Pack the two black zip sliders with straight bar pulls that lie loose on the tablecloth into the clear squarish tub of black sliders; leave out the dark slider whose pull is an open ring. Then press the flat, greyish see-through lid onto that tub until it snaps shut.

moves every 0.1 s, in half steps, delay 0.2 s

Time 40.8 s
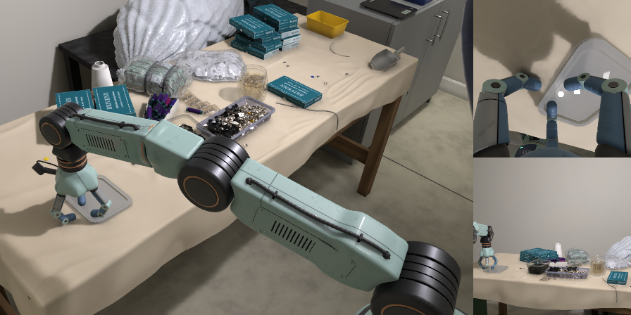C538 R425696442500600501568500573038t500474632i524513631m476513631e502627403

Rt500502501i497499502m503499502
Rt500502501i497499502m503499502
Rt500503501i497499502m503499502
Rt500503500i501501501m503498501
Rt500503500m503498501
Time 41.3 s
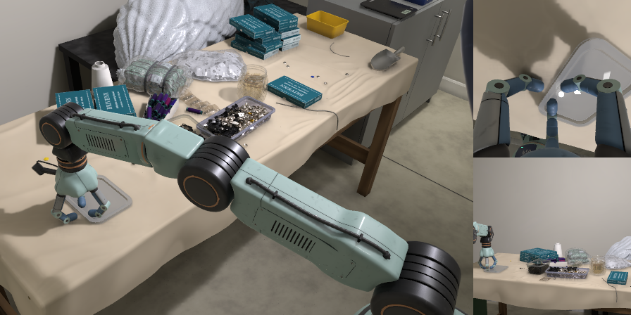C538 R425696442499600501568500573029t500478632i520511631m481511631e502627403

Rt500503500i502502501m503498501
Rt500503500m503498501
Rt500503501
Rt500503501
Rt500503501m499500502
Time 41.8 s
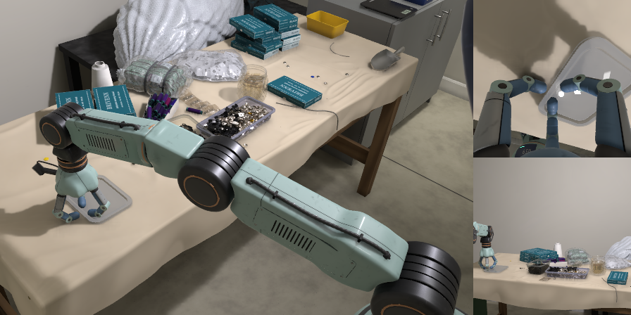C538 R425696442500600500568500573024t500482632i520511631m483511631e502627403

Rt500503500m498500501
Rt500503500
Rt500503500
Rt500498501
Rt500501498i497498499m503497499
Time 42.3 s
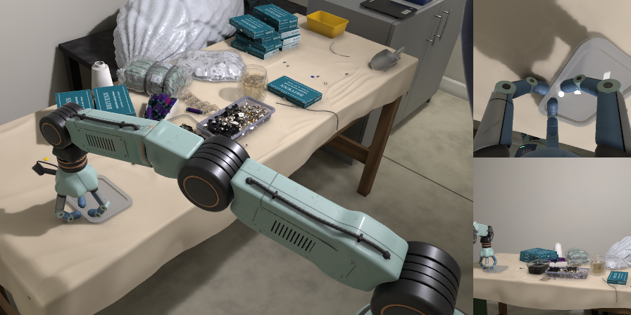C538 R425696442500600500568500573022t500487632i520511631m482511631e502627403

Rt500504496i492496496m508494496
Rt500507495i489494495m511493494
hold
hold
Rt500507497
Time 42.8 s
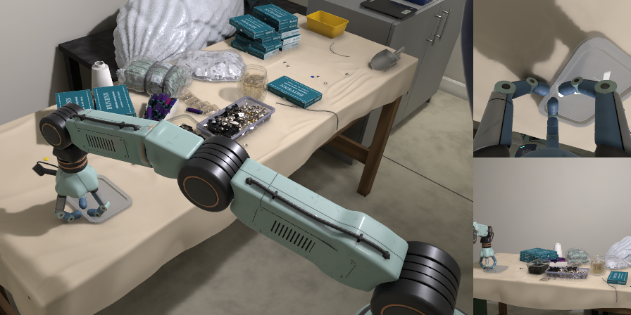C538 R425696442500600500568500573016t500487630i514510629m486511629e502627403

hold
hold
R500498500
R500488500
R500478502
R500472502
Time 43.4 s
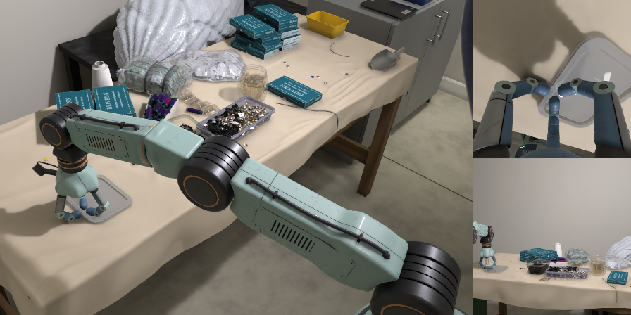C538 R425696442500600500568500573014t500487631i513510629m489510629e502627403

R501464502
R506452508t500510495i495494497m506493496
R523444522503502503500
R540444539506504508500
R553448553507504512500
